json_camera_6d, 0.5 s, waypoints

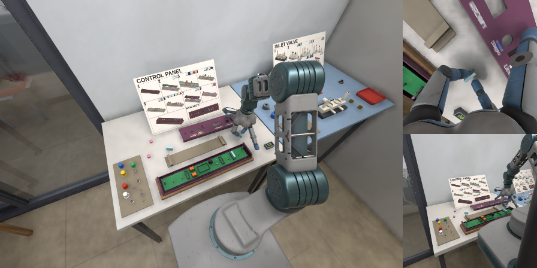R 205 -9 924, 0 61 79, 86 -40 31, 16, tips 0 -17 157, 124 0 138, 0 18 157, -124 0 138. Base. Head -23 52. Camera 759, 0 -61 -79
{"arm": {"position": [0.205, -0.009, 0.924], "rotation": [-0.503, -0.684, 0.528, 0.864, -0.399, 0.307], "gripper": 0.016, "thumb": [0.000, -0.017, 0.157], "index": [0.124, 0.000, 0.138], "middle": [0.000, 0.018, 0.157], "ring": [-0.124, 0.000, 0.138]}, "base": [0.000, 0.000, 0.000], "head": [-0.397, 0.915]}

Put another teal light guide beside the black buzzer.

{"arm": {"position": [0.205, -0.004, 0.930], "rotation": [-0.503, -0.685, 0.526, 0.864, -0.399, 0.307], "gripper": 0.010, "thumb": [0.000, -0.012, 0.157], "index": [0.124, 0.000, 0.138], "middle": [0.000, 0.013, 0.157], "ring": [-0.123, 0.000, 0.139]}, "base": [0.000, 0.000, 0.000], "head": [-0.395, 0.915]}
